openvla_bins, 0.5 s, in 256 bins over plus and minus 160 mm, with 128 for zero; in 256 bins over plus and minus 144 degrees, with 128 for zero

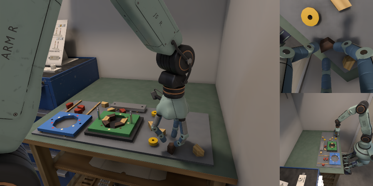R 99 141 555, 3 92 40, 100 -5 2, 30, tips 0 -23 146, 20 12 147, -20 12 147. Base. Camera 417, -4 -91 -41

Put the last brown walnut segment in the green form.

130 138 133 128 129 128 54 128 128 128 128 128 128 128 128 128 128 128 128
